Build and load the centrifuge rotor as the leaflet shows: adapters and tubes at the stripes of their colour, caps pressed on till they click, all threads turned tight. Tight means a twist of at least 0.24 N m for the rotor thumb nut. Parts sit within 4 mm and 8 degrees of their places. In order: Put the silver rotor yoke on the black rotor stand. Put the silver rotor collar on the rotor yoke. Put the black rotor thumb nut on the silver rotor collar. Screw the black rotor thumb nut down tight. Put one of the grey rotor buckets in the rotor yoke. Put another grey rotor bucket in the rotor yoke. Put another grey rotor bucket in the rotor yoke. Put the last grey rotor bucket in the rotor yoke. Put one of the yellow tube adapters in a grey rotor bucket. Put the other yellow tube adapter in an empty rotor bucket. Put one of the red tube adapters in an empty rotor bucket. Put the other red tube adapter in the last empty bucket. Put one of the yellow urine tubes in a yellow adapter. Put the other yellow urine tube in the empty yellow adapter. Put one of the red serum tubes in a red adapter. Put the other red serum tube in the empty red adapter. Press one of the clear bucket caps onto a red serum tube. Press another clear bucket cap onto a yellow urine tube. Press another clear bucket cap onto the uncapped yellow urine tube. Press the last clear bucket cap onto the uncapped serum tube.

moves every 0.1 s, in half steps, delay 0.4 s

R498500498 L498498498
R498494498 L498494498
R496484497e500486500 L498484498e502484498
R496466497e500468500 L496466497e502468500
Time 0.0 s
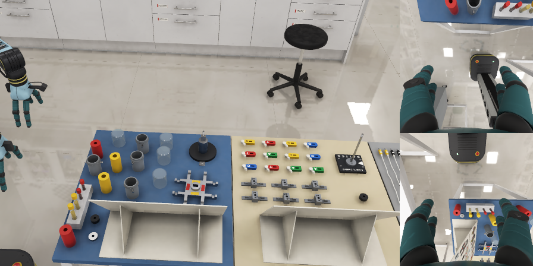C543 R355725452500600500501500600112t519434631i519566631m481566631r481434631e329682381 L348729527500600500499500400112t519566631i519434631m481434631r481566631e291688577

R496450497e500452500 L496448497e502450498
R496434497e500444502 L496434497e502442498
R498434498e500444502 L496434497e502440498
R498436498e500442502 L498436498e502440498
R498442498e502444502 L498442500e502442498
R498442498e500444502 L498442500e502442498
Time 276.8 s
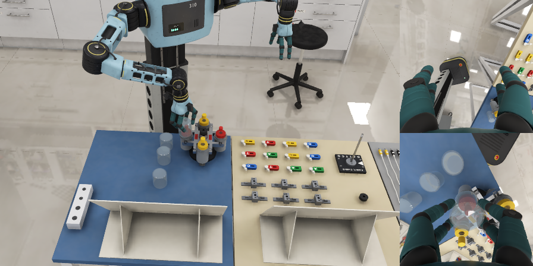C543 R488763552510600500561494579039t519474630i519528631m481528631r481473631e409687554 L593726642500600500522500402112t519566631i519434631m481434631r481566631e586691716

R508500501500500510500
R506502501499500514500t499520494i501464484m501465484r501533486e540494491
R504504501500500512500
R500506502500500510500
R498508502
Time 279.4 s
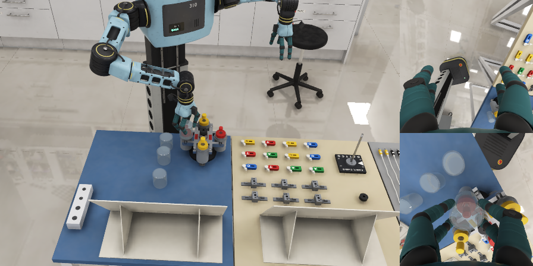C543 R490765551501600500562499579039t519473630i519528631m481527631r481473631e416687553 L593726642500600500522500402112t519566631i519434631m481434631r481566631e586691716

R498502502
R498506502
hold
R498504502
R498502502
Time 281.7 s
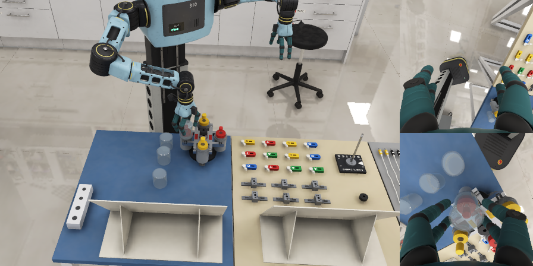C543 R490765552501600500561499579053t519466631i519535631m481535631r481465631e416687553 L593726642500600500522500402112t519566631i519434631m481434631r481566631e586690716

R459428432500528500500
R443448400500538500500
R431472378500548500500
R426488369500554502500
R424508367500556502500
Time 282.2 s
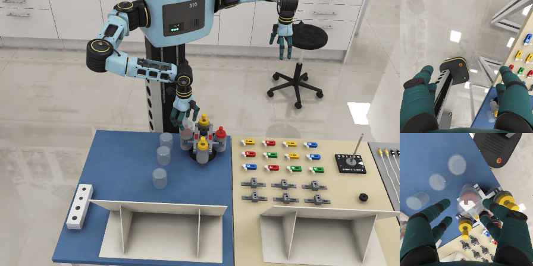C543 R486752545501600500569499572056t519464631i519536631m481536631r481465631e411682553 L593726642500600500522500402112t519566631i519434631m481434631r481566631e586691716

R426526371500558502500
R433556384500558502500e513518496
R444584403498558502500
R459608432498552502500
R473618459498544502500
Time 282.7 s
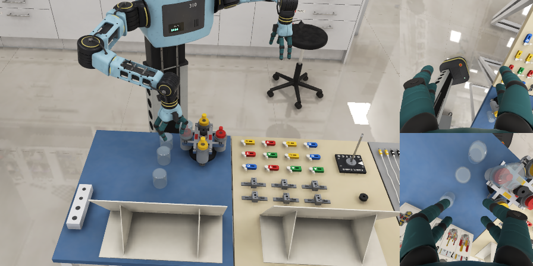C543 R472752519501600501591499542056t519464631i519536631m481536631r481465631e405682555 L593726642500600500522500402112t519566631i519434631m481434631r481566631e586691716

R485608481498532502500
R493590495498522500500
R498558502496514499500
hold
R499510504498502500500
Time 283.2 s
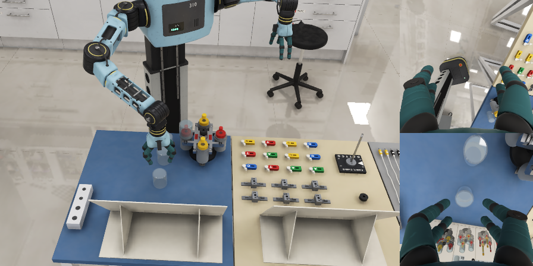C543 R465772507500600501599500512056t519464631i519536631m481536631r481465631e411689554 L593726642500600500522500402112t519566631i519434631m481434631r481566631e586690716

hold
hold
hold
hold
hold
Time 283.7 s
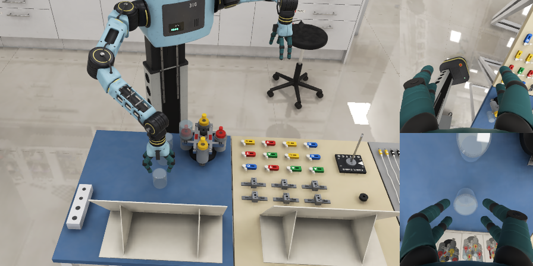C543 R465778507500600500600500507056t519464631i519536631m481536631r481465631e412693554 L593726642500600500522500402112t519566631i519434631m481434631r481566631e586690716

R500500502
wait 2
R498514498
R497530493
R497546495
R496554497
R496552499
R498544502
R498528502
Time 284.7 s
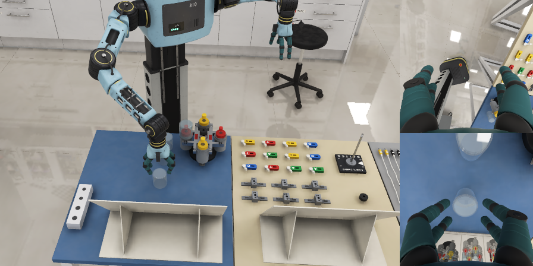C543 R465783506500600500600500508056t519464631i519536631m481536631r481465631e415695554 L593726642500600500522500402112t519566631i519434631m481434631r481566631e586690716

Re511502498
hold
hold
R498498502
hold
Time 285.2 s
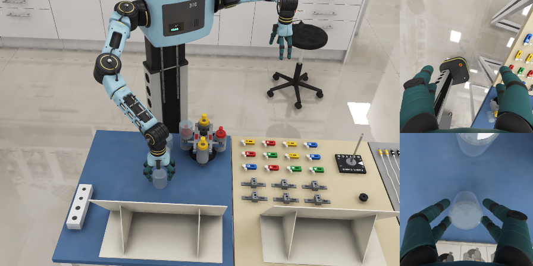C543 R465790506500600500600500508056t519464631i519536631m481536631r481465631e418699555 L593726642500600500522500402112t519566631i519434631m481434631r481566631e586690716

Rt500505500i500495500m500495500r500505500
hold
Rt500505500
Rt500505500i500495500m500495500r500505500
Rt500505500i500495500m500495500r500504500
Rt500505500r500504500
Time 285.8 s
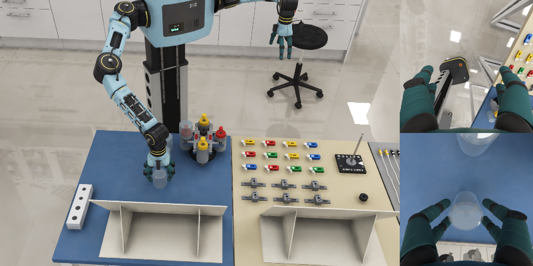C543 R465790506500600500600500508049t519468631i519533631m481532631r481468631e418698554 L593726642500600500522500402112t519566631i519434631m481434631r481566631e586691716

Rt500501500i500499500m500499500r500501500
Rt500509497i500486497m500486497r500514497
Rt500518494i500472491m500472491r500527491
Rt500524491i500464485m500464485r500535485
R498496502r500533486
R498492502m500465485
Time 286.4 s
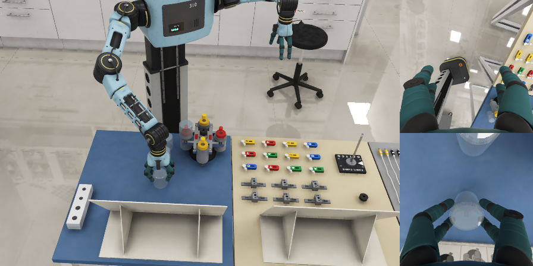C543 R465790506500600500600500508042t519472631i519530631m481529631r481472631e418698554 L593726642500600500522500402112t519566631i519434631m481434631r481566631e586691716

R500480502
R500462502500498500500
R504436503500492500500
R511404504500486500500
R531382508500480500500
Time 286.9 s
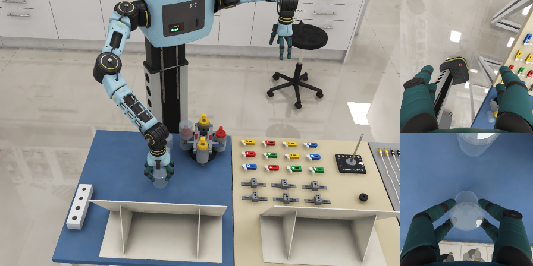C543 R465788506500600500600500507038t519474630i519528631m481528631r481474630e417698554 L593726642500600500522500402112t519566631i519434631m481434631r481566631e586691716

R557372512500472500500
R586378520500468500500e537452486
R612394530502464500500e568458484
R626408545502462500500
R627418563500462500500
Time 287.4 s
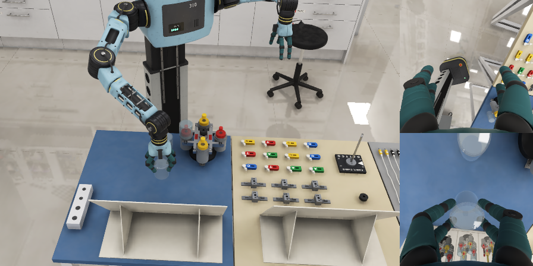C543 R471768507501600499598500519038t519474630i519528631m481528631r481474630e413690553 L593726642500600500522500402112t519566631i519434631m481434631r481566631e586691716

R617424582500462500500
R606428602500464500500
R587458603500468500500e547478500
R567504591500476500500
R545546567502484498500
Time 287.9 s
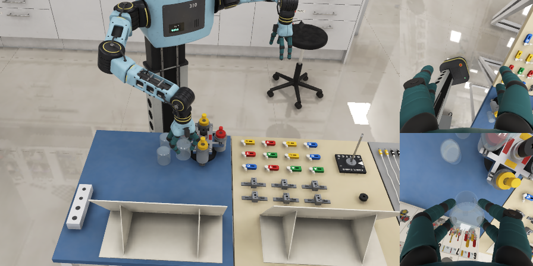C543 R493752516500600500591500541038t519474630i519528631m481528631r481474630e426683551 L593726642500600500522500402112t519566631i519434631m481434631r481566631e586691716

R524568539502490498500
R509562516
R499540506
hold
R496504501
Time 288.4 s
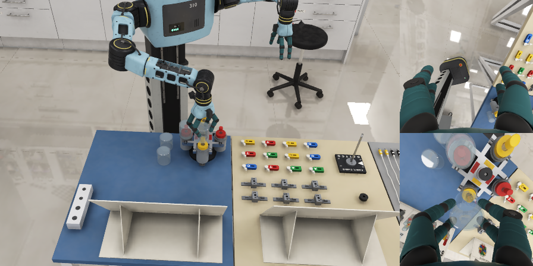C543 R507753533500600500583500556038t519474630i519528631m481528631r481474630e434683552 L593726642500600500522500402112t519566631i519434631m481434631r481566631e586691716

Rt499521493i501465485r501532486
hold
hold
hold
hold
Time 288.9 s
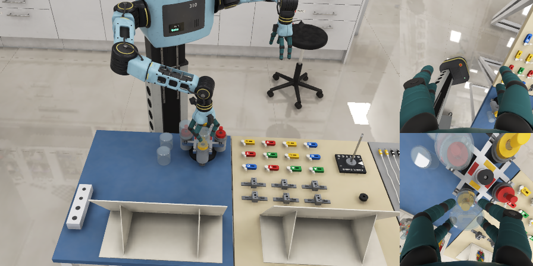C543 R507758533501600500582499557038t519474630i519528631m481528631r481474630e435685552 L593726642500600500522500402112t519566631i519434631m481434631r481566631e586691716

R496498501
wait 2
R495506495504500499500
R494514491509500496500
R494520489513502496500
R496522491513500496500
R497518495511500498500i501465485m501465484r501532486
R496514497
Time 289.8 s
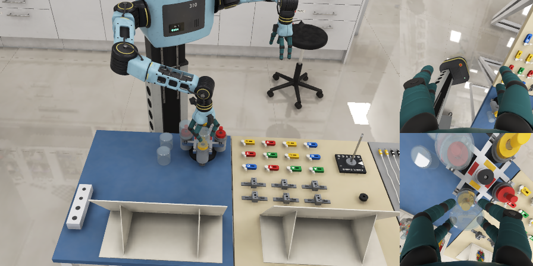C543 R507758533501600501582499557038t519474630i519528631m481528631r481474630e434686552 L593726642500600500522500402112t519566631i519434631m481434631r481566631e586691716

R496508499
R498506502
R497504506i501465485m501465484r501532486
R499502508498500500500i501465485m501465484r501532486
R498502510494500501500i501465485m501465484r501532486
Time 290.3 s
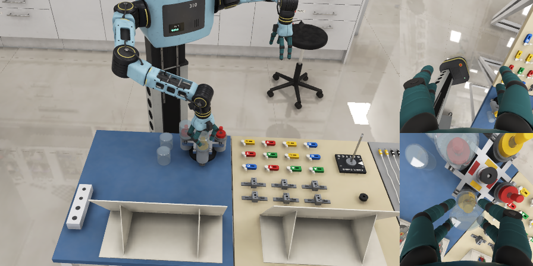C543 R507762531503600509582493556038t519474630i519528631m481527631r481474630e435689552 L593726642500600500522500402112t519566631i519434631m481434631r481566631e586691716

R498500512488500500500i501465485m501465484r501532486
R496502509486500499500i501465485m501465484r501532486
R497504508486500499500i501465485m501465484r501532486
R497508504i501465485m501465484r501532486
R498508500i501465485m501465484r501532486
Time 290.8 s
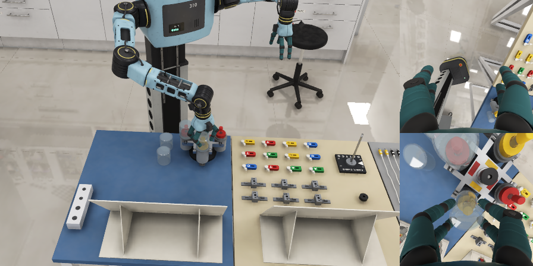C543 R507763532502600506582495556038t519474630i519528631m481527631r481474630e435689552 L593726642500600500522500402112t519566631i519434631m481434631r481566631e586691716

Ri501465485m501465484r501532486
Ri501465485m501465484r501532486
Ri501465485m501465484r501532486
Rt499520494i501465485m501465485r501532487
Ri501465485m501465485r501532487
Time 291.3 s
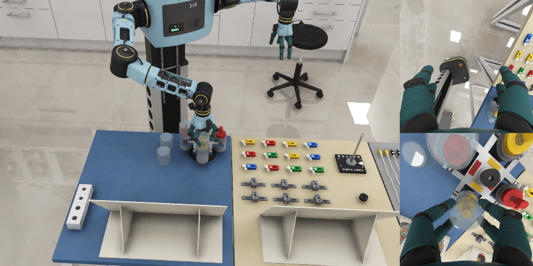C543 R507764533502600500582498557038t519474630i519528631m481527631r481474630e434689552 L593726642500600500522500402112t519566631i519434631m481434631r481566631e586691716

Ri501465485m501465484r501532486
R496504501i502466485m501465484r502533486
R496512501i502466485m502465484r502533486
R496520501i502466485m502465484r502533486
R496524501i502466485m502465484r502533486
